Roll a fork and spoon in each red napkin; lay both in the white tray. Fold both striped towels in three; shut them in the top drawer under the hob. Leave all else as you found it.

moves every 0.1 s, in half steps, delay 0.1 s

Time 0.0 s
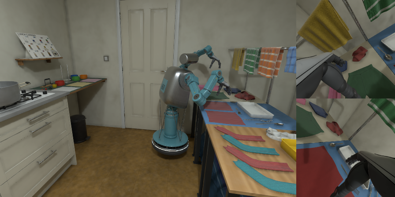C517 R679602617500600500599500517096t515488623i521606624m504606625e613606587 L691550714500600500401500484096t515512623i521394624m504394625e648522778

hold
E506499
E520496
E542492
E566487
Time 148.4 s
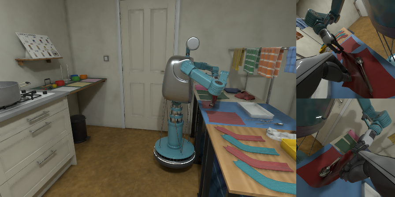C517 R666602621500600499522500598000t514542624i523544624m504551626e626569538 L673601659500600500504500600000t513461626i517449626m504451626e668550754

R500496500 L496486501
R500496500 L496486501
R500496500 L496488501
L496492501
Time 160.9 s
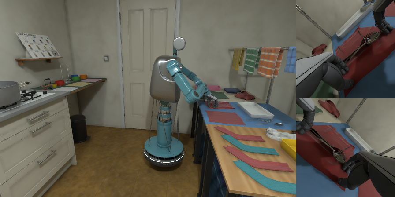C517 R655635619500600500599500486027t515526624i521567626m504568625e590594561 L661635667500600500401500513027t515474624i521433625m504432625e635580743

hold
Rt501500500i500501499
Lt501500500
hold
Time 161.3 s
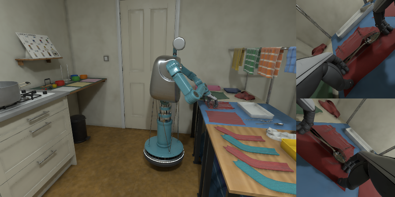C517 R655635619500600500599500486027t515526624i521567626m504568625e590594561 L661635667500600500401500513027t515474624i521433625m504432625e635580743

hold
Li501499501
Rt500504500i500497500m500495500 Lt501495500i500504500m500505500
hold
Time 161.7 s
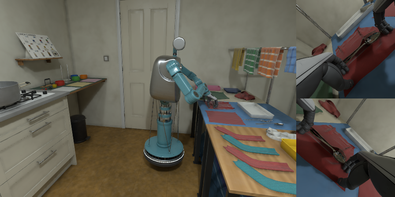C517 R655635619500600500599500486027t515526624i521568625m504567625e590594561 L661635667500600500401500513027t515474624i521433625m504432625e635580743

Rm500495500 L498508500500500502500i500505500
Rt500504500i500497500m500495500 Lt500494500i500505500m500505500
Rm500495500 Li500505500m500505500
Rt500504500i500497500m500495500 Lt500495500i500505500
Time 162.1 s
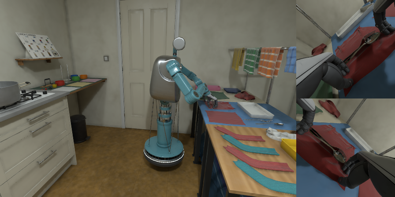C517 R655635619500600500599500486019t515529624i521565625m504562625e590594561 L661635667500600500401500512018t515471625i521437625m504437625e635580743

Rt500504500i500497500m500495500 Lt500494500i500505500m500505500
Rt500504500i500497500m500495500 Lt501494500i500505500m500505500
Rt500504500i500497500m500495500 Lt501493499i500506500m500505500
Rt500504500i500497500m500495500 Lt501491499i500506500m500505500
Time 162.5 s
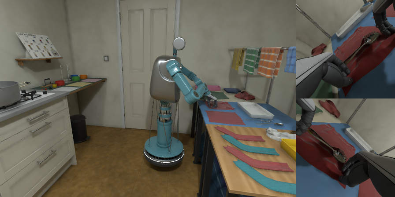C517 R655635619500600501599500486010t515533624i521561625m504556625e590594561 L660634666499600500401499513010t514468625i521443626m504444625e635580743

Rt500504500i500497500m500495500 Li500506500m500505500
Rt500505500i500497500m500495500 Lt500493499i500506499m500505500
Rt500505500i500496500m500495500 Lt500493500i500506499m500505500
Rt500505500 Lm500504500
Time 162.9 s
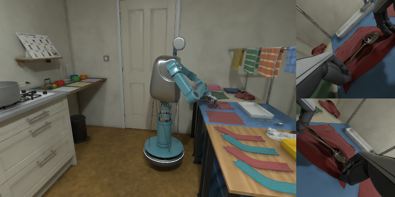C517 R655635619500600501599500486002t515537624i521558625m504550625e590594561 L661634666500600500401500512000t515462625i521448626m504449625e635580743

Rt500506500i500496501 Lt500494498m500502499
Rt500507499i500496500m500499499 Lt501487495i499510496m500504497
Rt500503499i500495500 Lt502480492i498514494m500507496
Ri500493499 Lt502477491i498515493
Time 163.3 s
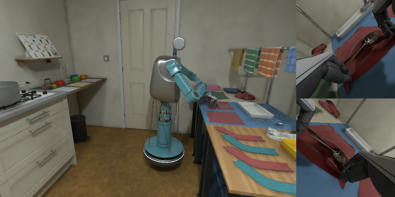C517 R655635619500600501599500486000t515538626i521555626m504549626e590594561 L660634666500600500401500513000t515461625i522450626m504451625e635580743

Ri500493499 Li497514494m501506497
Rt500507498i499496498
Rt501514496i499493497m500496498
Rt502522492i498489495m501494497 Li502515494
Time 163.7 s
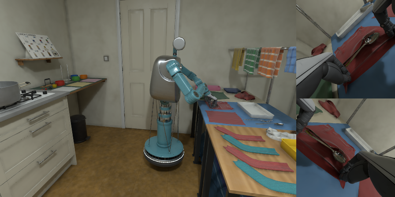C517 R655635619500600501599500486000t515538625i522551626m504549625e590594561 L661635666500600500401500513000t513461625i518450625m504452625e635580743

Rt502524491i499488494m501493496
hold
hold
Rt502524491m500493497
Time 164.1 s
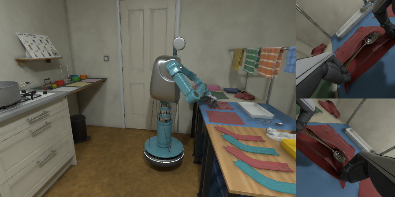C517 R655635619500600501599500486000t515538625i522550626m505548625e590594561 L661635666500600500401500513000t513461625i517450625m504452625e635580743

hold
Rt502523491
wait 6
R502500500 L503502504
R502494500 L505496503e506490501
R504488499 L504488501
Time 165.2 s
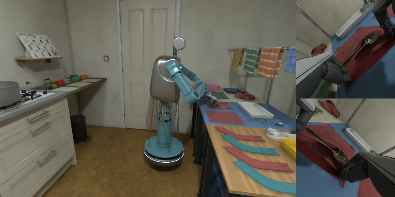C517 R655635619500600501599500486000t515540625i523551626m505548626e590594561 L661634667499600500401499512000t513461625i517450625m504452625e635580743

R504484499 L504484499
R502484500 L504484499
R502486500e509490496 L504484501
R502492500
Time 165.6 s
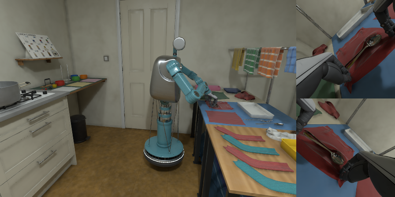C517 R656631619500600501599500486000t515540625i523551626m505548626e591593561 L662631666499600500401499512000t513461625i517450625m504452625e636578743

L502498500
R500500498
hold
hold
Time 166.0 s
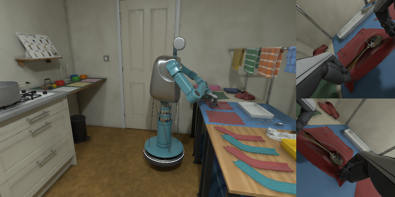C517 R656631619500600500599500486000t515540625i523551626m505548626e592592560 L662630667499600500401499512000t513461625i517450625m504452625e636577743

R500500500
R502498500 L500498500
R502494500 L502494500
R504488499 L506488499
R506482499 L508482499
R508480499 L510478498
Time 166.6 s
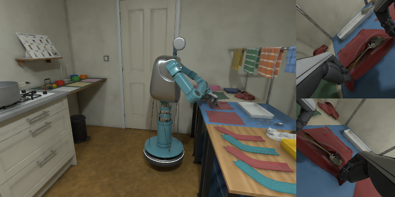C517 R656629618500600500599500486000t515540625i523551626m505548626e593591560 L663629666499600500401499512000t513461625i517450625m504452625e637577743

R508480499 L512476500
R508480497 L512478500
R508478497 L510478500
R506480499 L510480498
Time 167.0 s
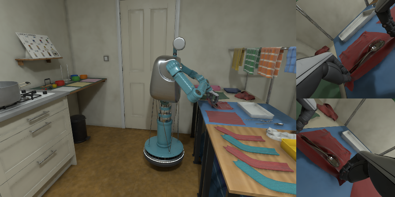C517 R658625618500600501599500486000t515540625i523551626m505548626e595590560 L665624666499600500401499513000t513461625i517450625m504452625e638575743

R504486499 L508484499
R504492499 L504490499
R502496500
hold
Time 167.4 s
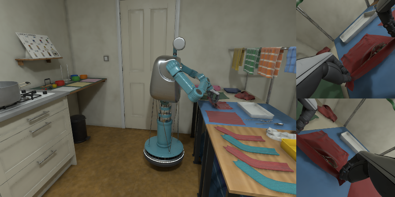C517 R659622618500600500599500486000t515540625i523551626m505548626e596589560 L666621666499600500401499512000t513461625i517450625m504452625e639573743

hold
hold
R506500497 L506502501
R511498496 L512502500
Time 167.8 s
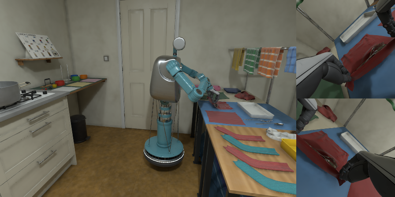C517 R659622618500600500599500486000t515540625i523551626m505548626e596589560 L666621666499600500401499512000t513461625i517450625m504452625e639573743

R519498494 L520500496
R524500496 L526500495
R526500495 L528500495e507490495
R525500493 L528502497e507490495
